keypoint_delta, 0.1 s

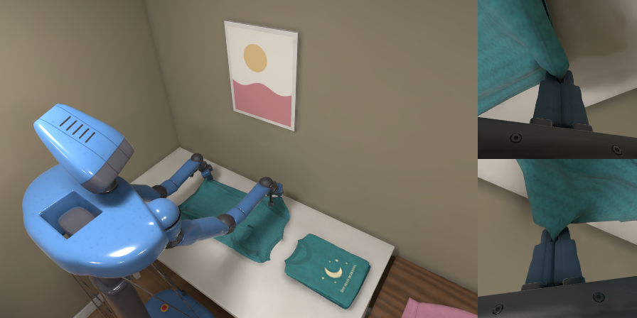R 124 1381 1330, 34 82 46, -94 32 13, 5. L -297 1434 1557, 22 94 28, -27 -22 94, 4. Base. Camera 2286, -5 64 77, 100 8 0

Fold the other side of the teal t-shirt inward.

R491488490498504496489509489 L498494495499503491491502499
